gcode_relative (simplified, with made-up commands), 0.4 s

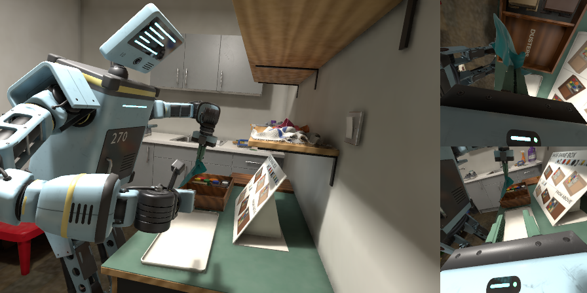R 407 -229 1021, -9 98 -17, 100 9 1, 39. L 332 242 1023, -18 0 -98, 98 -5 -18, 3. Base. Camera 613 -847 1259, -17 97 -15, 98 18 9

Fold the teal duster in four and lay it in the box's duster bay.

T2 G91 G1 X36.6 Y4.5 Z-23.0 A0.3 B-5.3 C1.7 S0.0
